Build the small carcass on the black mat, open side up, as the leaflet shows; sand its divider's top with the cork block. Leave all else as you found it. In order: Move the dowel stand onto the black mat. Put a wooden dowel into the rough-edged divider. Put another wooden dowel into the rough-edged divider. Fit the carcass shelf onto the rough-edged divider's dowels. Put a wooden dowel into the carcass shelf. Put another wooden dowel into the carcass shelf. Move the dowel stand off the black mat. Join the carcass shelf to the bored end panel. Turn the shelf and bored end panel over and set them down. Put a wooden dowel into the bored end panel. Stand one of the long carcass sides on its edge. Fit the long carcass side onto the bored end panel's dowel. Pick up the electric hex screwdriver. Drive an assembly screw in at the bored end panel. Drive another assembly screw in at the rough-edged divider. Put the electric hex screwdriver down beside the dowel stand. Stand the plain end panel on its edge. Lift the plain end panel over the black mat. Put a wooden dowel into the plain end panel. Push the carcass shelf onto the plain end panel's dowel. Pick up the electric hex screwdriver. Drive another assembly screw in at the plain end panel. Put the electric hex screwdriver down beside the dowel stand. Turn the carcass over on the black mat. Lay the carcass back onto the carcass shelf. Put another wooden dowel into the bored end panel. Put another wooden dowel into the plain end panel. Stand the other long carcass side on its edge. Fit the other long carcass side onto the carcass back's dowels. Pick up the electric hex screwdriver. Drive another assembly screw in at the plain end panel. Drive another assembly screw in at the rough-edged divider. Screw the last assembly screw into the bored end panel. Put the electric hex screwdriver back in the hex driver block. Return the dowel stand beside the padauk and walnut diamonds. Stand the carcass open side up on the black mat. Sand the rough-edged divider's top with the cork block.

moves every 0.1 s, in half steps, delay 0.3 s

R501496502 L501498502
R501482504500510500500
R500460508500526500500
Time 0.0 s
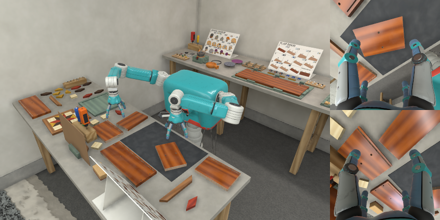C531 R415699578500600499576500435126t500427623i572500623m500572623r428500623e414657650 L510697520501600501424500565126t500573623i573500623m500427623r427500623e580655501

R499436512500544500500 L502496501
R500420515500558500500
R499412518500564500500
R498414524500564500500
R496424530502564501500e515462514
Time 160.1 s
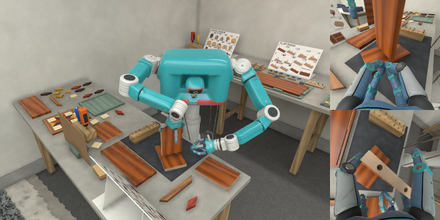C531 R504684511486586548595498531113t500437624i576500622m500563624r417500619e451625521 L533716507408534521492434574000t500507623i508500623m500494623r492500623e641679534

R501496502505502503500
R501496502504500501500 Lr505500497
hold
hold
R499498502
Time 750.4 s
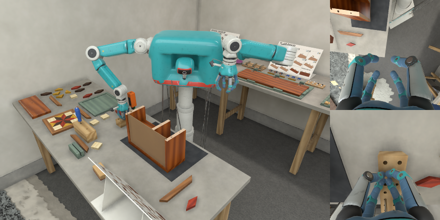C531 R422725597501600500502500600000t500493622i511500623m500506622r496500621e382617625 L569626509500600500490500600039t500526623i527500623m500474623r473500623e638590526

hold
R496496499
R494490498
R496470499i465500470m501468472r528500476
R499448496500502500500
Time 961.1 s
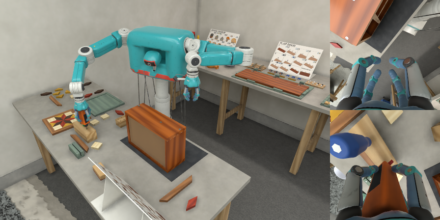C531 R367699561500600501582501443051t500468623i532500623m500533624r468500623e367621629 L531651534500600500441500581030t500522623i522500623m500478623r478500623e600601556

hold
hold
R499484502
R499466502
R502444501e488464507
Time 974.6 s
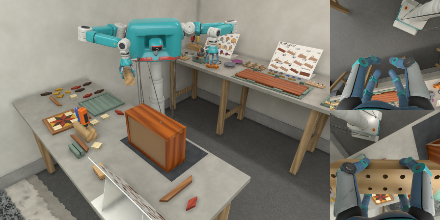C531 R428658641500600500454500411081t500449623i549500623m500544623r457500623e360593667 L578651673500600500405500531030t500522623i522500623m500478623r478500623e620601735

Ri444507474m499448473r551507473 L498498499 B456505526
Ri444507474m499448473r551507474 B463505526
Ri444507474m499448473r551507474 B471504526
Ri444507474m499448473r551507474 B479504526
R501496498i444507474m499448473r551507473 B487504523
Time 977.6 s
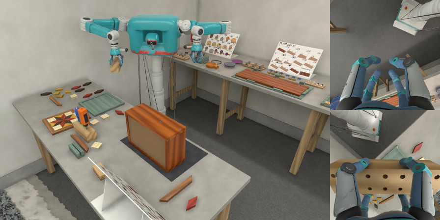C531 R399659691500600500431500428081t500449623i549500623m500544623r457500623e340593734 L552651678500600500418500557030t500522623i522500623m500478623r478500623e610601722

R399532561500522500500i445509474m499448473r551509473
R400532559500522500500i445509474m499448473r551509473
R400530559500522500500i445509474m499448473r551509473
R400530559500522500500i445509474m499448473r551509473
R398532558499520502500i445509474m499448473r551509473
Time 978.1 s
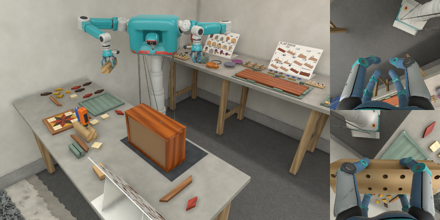C531 R376667704500600500419500441082t500449623i549500623m500544623r457500623e328594758 L552651679500600500418500557030t500522623i522500623m500478623r478500623e610601723

R400532559501520502500i445509474m499448473r551509473
R398530558502522501500i445509474m499448473r551509473
R400530557500522500500i445509474m499448473r551509473
R398532558500522500500i445509474m499448473r551509473
R398532558500522500500t500530495i445509474m499448473r551509473
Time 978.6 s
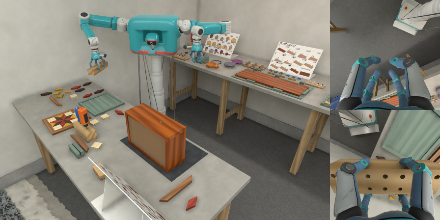C531 R348677720500600500409500459082t500449623i549500623m500544623r457500623e325590782 L552651679500600500418500557030t500522623i522500623m500478623r478500623e610601723

R398530558499522502500i445509474m499448473r551509473
R398530558499522502500i445509474m499448473r551509473
R400532559500522500500i445510474m499448473r551509473
R400532559500522500500i445510474m499448473r551510473
R400530557499522502500i445510474m499448473r551510473
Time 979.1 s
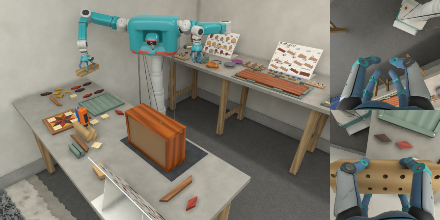C531 R319687736500600500402500479082t500449623i549500623m500544623r457500623e326588791 L552651679500600500418500557030t500522623i522500623m500478623r478500623e610601723

R400530557499522502500i445510474m499448473r551510473
R420538547499516502500i445510474m499448473r551510473e491532477
R442544539499510502500i445510474m499448473r551510473
R467540522i445510474m499448473r551510473
R485534519i445510474m499448473r551510473
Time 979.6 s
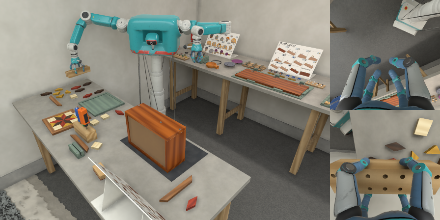C531 R292698751500600500400500500082t500449623i549500623m500544623r457500623e325594789 L552651679500600500418500557030t500522623i522500623m500478623r478500623e610601723

R494518509i445510474m499448473r551510473
Ri445510474m499448473r551510473
Ri445510474m499448473r551510473
R502494501i445510474m499448473r551510473
Ri445510474m499448473r551510473
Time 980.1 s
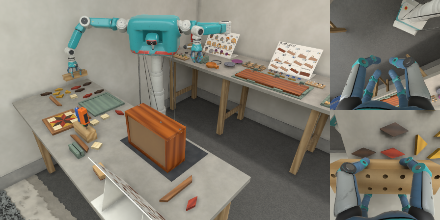C531 R285708756499600500400499502082t500449623i549500623m500544623r457500623e324600786 L552651679500600500418500557030t500522623i522500623m500478623r478500623e610601723

Ri445510474m499448473r551510473
Ri445510474m499448473r551510473
Ri445510474m499448473r551510473
Ri445510474m499448473r551510473
Ri445510474m499448473r551510473
R500494500i445510474m499448473r551510473
Ri445510474m499448473r551510473
R499498504i445510474m499448473r551510473
R491510510i445510474m499448473r551510473
R483522518i445510474m499448473r551510473
R476532527501500498500i445510474m499448473r551510473
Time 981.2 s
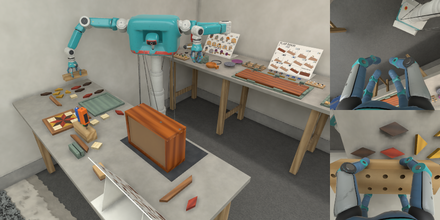C531 R285707756499600500400499502082t500449623i549500623m500544623r457500623e324600786 L552651679500600500418500557030t500522623i522500623m500478623r478500623e610601723

R474538530i445510474m499448473r551510473
R474542528i445510474m499448473r551510473
R480544522i445510474m499448473r551510473
R490546514i445510474m499448473r551510473
R497546505i445510474m499448473r551510473
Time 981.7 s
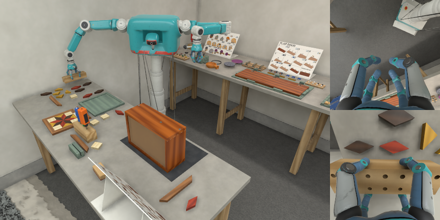C531 R279717762500600500400500502082t500449623i549500623m500544623r457500623e323612784 L552651679500600500418500557030t500522623i522500623m500478623r478500623e610601723

R499538502i445510474m499448473r551510473e509550498
R500526500i445510474m499448473r551510473e507542504
R499516502i445510474m499448473r551510473
R501508502i445510474m499448473r551510473
Ri445510474m499448473r551510473
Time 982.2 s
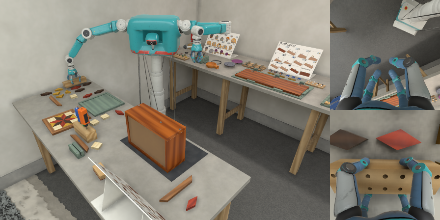C531 R277730764500600500400500502082t500449623i549500623m500544623r457500623e326626783 L552651679500600500418500557030t500522623i522500623m500478623r478500623e610601723

Ri445510474m499448473r551510473
Ri445510474m499448473r551510473
Ri445510474m499449473r551510473
Ri445510474m499449473r551510473
R502496501i445510474m499448473r551510473
Rt500519499i459504488m499465489r538504487
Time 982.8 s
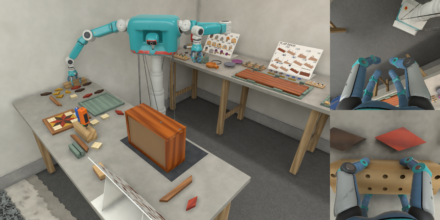C531 R277731764500600500400500503082t500449623i549500623m500544623r457500623e326628783 L553651679500600500418500557030t500522623i522500623m500478623r478500623e610601723

Rt500503500i493501500m500493500r507501500
Rt500499500i501500500m500501500r499500500
Rt500498500i502500500m500502500r498500500
Rt500497500i503500500m500502500r497500500
Rt500495500i505500500m500507500r493500500
Rm500509500r490500500
Rt500498500m500508500
Rt500502500i499500500m500503500r496500499
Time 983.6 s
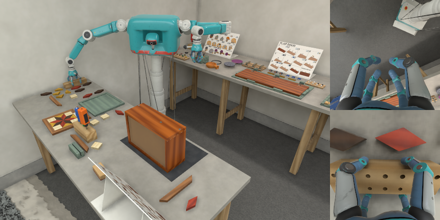C531 R277731764500600500400500503090t500445623i553500623m500548623r453500623e326627783 L552651679500600500418500557030t500522623i522500623m500478623r478500623e610601723

Rt500503500
Rm500499500r501500500
hold
hold
R500464500
R502428499
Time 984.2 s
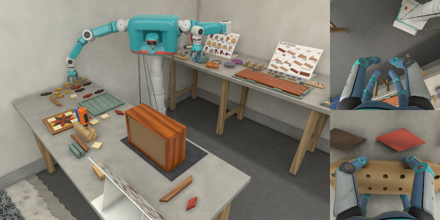C531 R277731764500600500400500502097t500445623i555500623m500555623r445500623e326627783 L553651679500600500418500557030t500522623i522500623m500478623r478500623e610601723

R520402489500496500500
R543398476500490500500
R571416458500482500500
R597440447501476498500
R607452439501472498500
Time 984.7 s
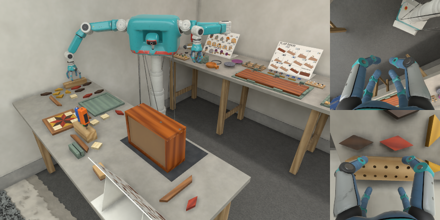C531 R281713761499600500400499499097t500445623i555500623m500555623r445500623e323606788 L553651679500600500418500557030t500522623i522500623m500478623r478500623e610601723

R607452439501472498500
R607452439501472498500
R607452439501474498500
R607452439501474498500
R607452439501472498500
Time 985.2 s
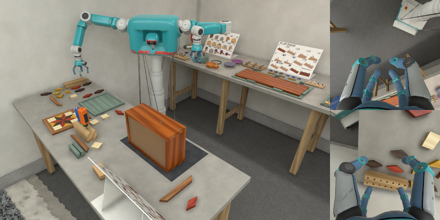C531 R310698745499600500404499474097t500445623i555500623m500555623r445500623e325591791 L553651679500600500418500557030t500522623i522500623m500478623r478500623e610601723

R605454438501472498500
R605454438500474500500
R607452439500474500500
R605452438501472498500e497518439
R605452438501472498500
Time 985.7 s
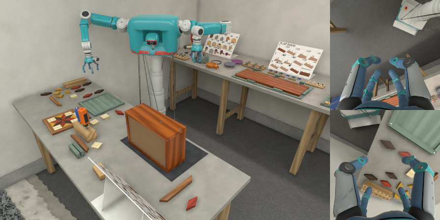C531 R339685728499600501413500450097t500445623i555500623m500555623r445500623e325591786 L553651679500600500418500557030t500522623i522500623m500478623r478500623e610601723

R607452439501474498500
R607452439501474498500
R607452439498472499500
R604452440498472499500
R602454442500474500500
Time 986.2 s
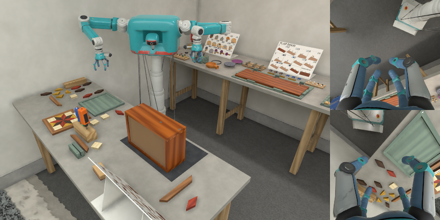C531 R368673711500600501429501429097t500445623i555500623m500555623r445500623e326598765 L553651679500600500418500557030t500522623i522500623m500478623r478500623e610601723

R587460450500478500500
R568470462500484500500
R536482480501490498500
R511492497
hold
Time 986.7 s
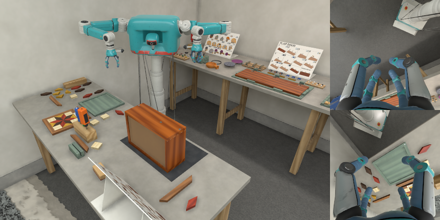C531 R393662696499600501447500415097t500445623i555500623m500555623r445500623e336601740 L553651679500600500418500557030t500522623i522500623m500478623r478500623e610601723

R499498502
hold
hold
hold
hold
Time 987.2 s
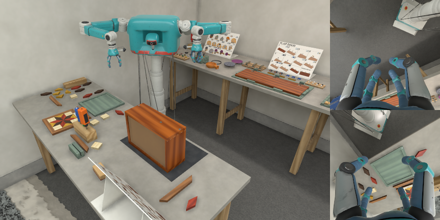C531 R395661696500600501448501415097t500445623i555500623m500555623r445500623e337601738 L553651679500600500418500557030t500522623i522500623m500478623r478500623e610601723

R500498500
hold
hold
R499498502
B503500501
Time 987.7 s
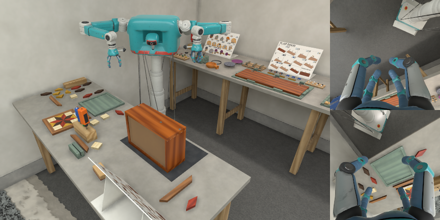C531 R395661695500600501448501415097t500445623i555500623m500555623r445500623e337601738 L553651679500600500418500557030t500522623i522500623m500478623r478500623e610601723

B510500502
B520500505
B531500509
B541501514
B549501517
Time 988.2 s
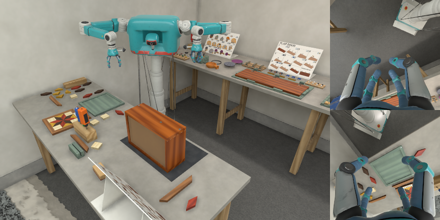C531 R394661692500600500448500415097t500445623i555500623m500555623r445500623e336601734 L552650675500600500418500557030t500522623i522500623m500478623r478500623e609601718

B556501516
B562502516
B565502516
B565503513
B564503511
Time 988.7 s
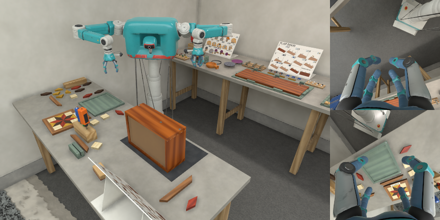C531 R393661659500600500453500412097t500445623i555500623m500555623r445500623e333601698 L552651651500600500415500552030t500522623i522500623m500478623r478500623e607601698

B561503508
B556504505
B549504503
B541504497
B531504491
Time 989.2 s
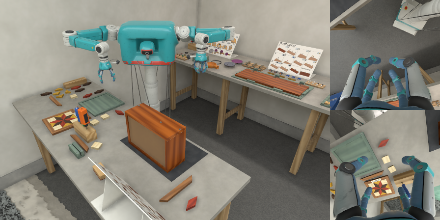C531 R396661619500600501460501409097t500445623i555500623m500555623r445500623e333601655 L554651623500600501411500546030t500522623i522500623m500478623r478500623e606601675

B520505487
B509505484
B503505479
B501504475
R499498502 L500498500 B500503464
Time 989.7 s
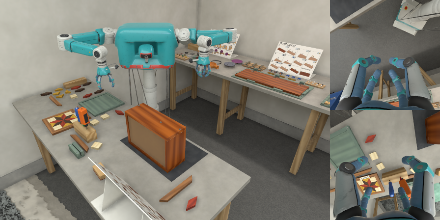C531 R396661605500600501460501408097t500445623i555500623m500555623r445500623e333601640 L555651610500600501411500545030t500522623i522500623m500478623r478500623e605601662

B500502452
L499498498 B501501443
R499498502 L498498499 B501500435
R499498502 B501498431
R498498501500502500500 B501496431
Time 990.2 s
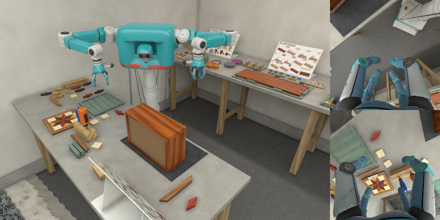C531 R384661616500600501447501415097t500445623i555500623m500555623r445500623e327601659 L542651597500600500418500558030t500522623i522500623m500478623r478500623e600601641

B501494434
R500498500 B502492442
B502490455
B501489470
L503498503 B500487485
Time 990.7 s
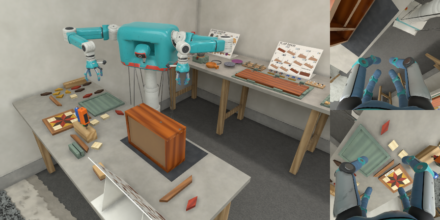C531 R369661637500600500428500431097t500445623i555500623m500555623r445500623e324601693 L517651580500600500435500576030t500522623i522500623m500478623r478500623e584602607

R504496499 L505496503
hold
hold
R499498502500498500500
hold
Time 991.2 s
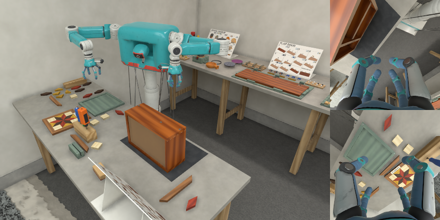C531 R366661641500600501423501436097t500445623i555500623m500555623r445500623e324601700 L510651576500600500440500580030t500522623i522500623m500478623r478500623e579601600

hold
L501498502
hold
hold
L503494503500498500500 B500500500
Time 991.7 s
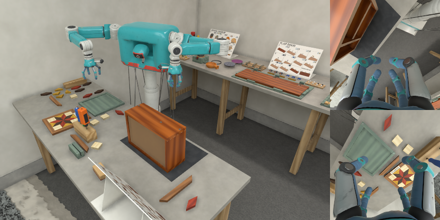C531 R365661640500600501424501435097t500445623i555500623m500555623r445500623e324601699 L510651575500600500440500580030t500522623i522500623m500478623r478500623e579601600

L520480511503482505500t500507500i507500500m500493500r493500500
L536466520508466508500
L548456531512456511500
R503494511 L547454533512452511500
L536466522515448514500
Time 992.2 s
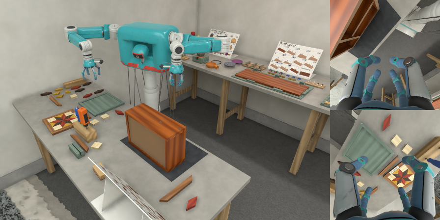C531 R365662639501600501424501435097t500445623i555500623m500555623r445500623e323602698 L514647577497600503429496571039t500527623i526500623m500474623r474500623e583593606

L517488505521444524500e493424560
L506506491525442531500e498472531
L499520487528444534500e503496511
L493528488528446534500
L485534486528446534500
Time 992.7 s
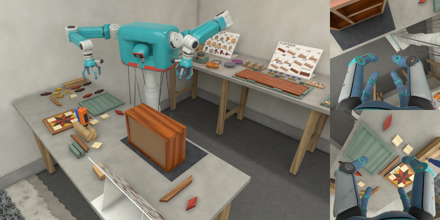C531 R365661640500600501424501435097t500445623i555500623m500555623r445500623e323601699 L522642581474596514407472524043t500529623i528500623m500472623r472500623e584569625

L482538483528446536500
L482540481530444537500
R502498499 L484538483530446537500
L483538485528446536500
L481538485528444536500
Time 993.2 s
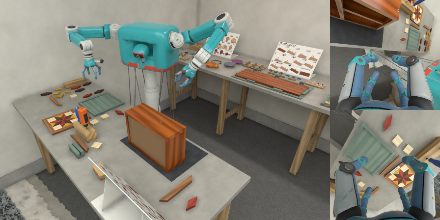C531 R365661641500600501424501435097t500445623i555500623m500555623r445500623e324601699 L517651577437576514425444466044t500529623i528500623m500471623r472500623e585574622

L479538484528444536500
L479538484528444536500
L480538482528446536500
L478538482528444536500
L477538484530444537500
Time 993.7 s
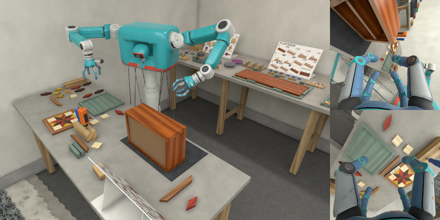C531 R365661640500600501424501435097t500445623i555500623m500555623r445500623e324602699 L511662571413549491476442422044t500529623i528500623m500471623r472500623e587583617

L479538484530444535500
L480536482528444534500
L480536480528444536500
L480538480528444536500
L483540479530444535500
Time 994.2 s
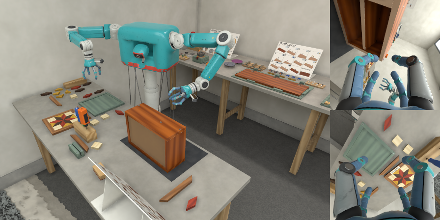C531 R365661640500600501424501435097t500445623i555500623m500555623r445500623e324602699 L505673566415527455536468412044t500529623i528500623m500471623r472500623e588599611

L483542479532446537500
L484550473533462542500
L486564459532484552500
L490574450532500560500
L495578449533506562500
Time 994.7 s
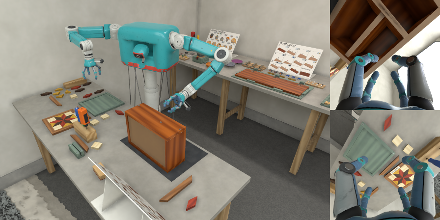C531 R365661640500600501424501435097t500445623i555500623m500555623r445500623e324602699 L500685559436518425577513437044t500529623i528500623m500471623r472500623e584623608

L496572453530506558500
L496560462526504550500
L498540475518502534500
L501516490509502515500
hold
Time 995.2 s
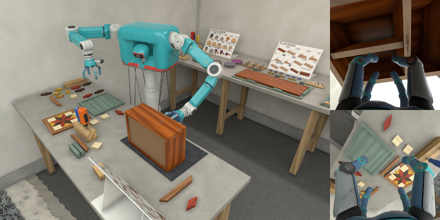C531 R365661640500600501424501435097t500445623i555500623m500555623r445500623e324602699 L497705546429502430553566447044t500529623i528500623m500471623r472500623e573645607

L502496501
hold
L500498500
Le506512518
Le512524534
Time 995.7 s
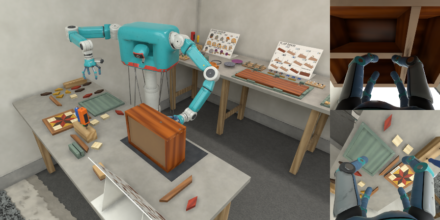C531 R365661640500600501424501435097t500445623i555500623m500555623r445500623e324602699 L497707545428500431548571449044t500529623i528500623m500471623r472500623e570648606

L501498502e512530540
Le508530539
Le506528539
Le503528538
Le499530537
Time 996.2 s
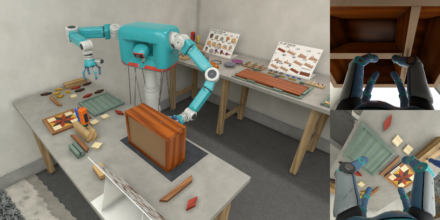C531 R365661640500600501424501435097t500445623i555500623m500555623r445500623e324602699 L497707545428500431549571449044t500529623i528500623m500471623r472500623e573654614

Le497530536
Le495528536
L499496502e491526535
Le492520525
hold
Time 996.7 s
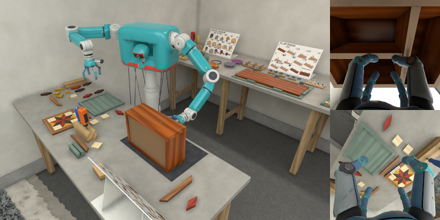C531 R365661640500600501424501435097t500445623i555500623m500555623r445500623e324602699 L497707545428500430549571449044t500529623i528500623m500471623r472500623e572661625

hold
L491506494t500499500i499500500m500501500r501500500
L479514484
L462510465
L447502449
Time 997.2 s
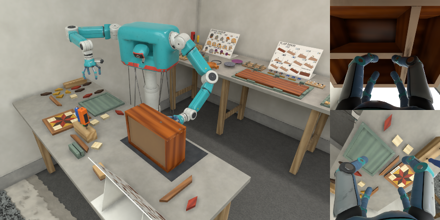C531 R365661640500600501424501435097t500445623i555500623m500555623r445500623e324601699 L497708544428500430549571449043t500529623i528500623m500472623r472500623e570664627

L442498444
L446496447
L460496463
L476496479
L492496492
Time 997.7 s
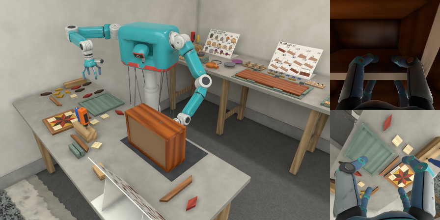C531 R365661640500600501424501435097t500445623i555500623m500555623r445500623e324601699 L483710531428499431548571449042t500528623i528500623m500472623r472500623e556668616

hold
hold
Lt500491500i491500500m500509500r509500500
Lt500488500i487500500m500512500r513500500
Lt500492500i492500500m500508500r508500500
Lt500492495i486500493m500513493r513500493
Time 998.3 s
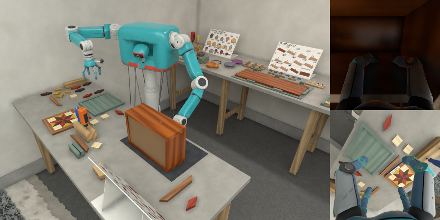C531 R365661640500600501424501435097t500445623i555500623m500555623r445500623e324601699 L480710528428500431549571449041t500528623i527500623m500473623r473500623e553668614

Lt500483489i474500483m500524484r524500484
Lt500479485i469500477m500528479r528500479
Lt500475483i465500472m500531476r532500475
Lt500477485i466500474m500530478r530500477
Lt500474482i463500469m500533473r534500472
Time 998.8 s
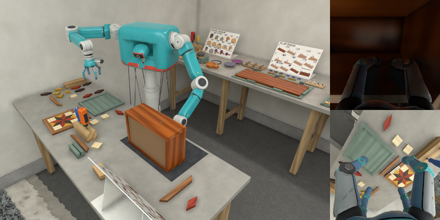C531 R365661640500600501424501435097t500445623i555500623m500555623r445500623e324601699 L480710528428500430549571449023t500519622i519500623m500483621r483500622e553668614

Lt500472479i460500463m500536468r537500467
Lt500471477i459500460m500538465r538500464
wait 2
L503482505501500498500t500471478
L503470505503500495500
L504460507509498490500
L506450510514498485500
L506444510517500484500
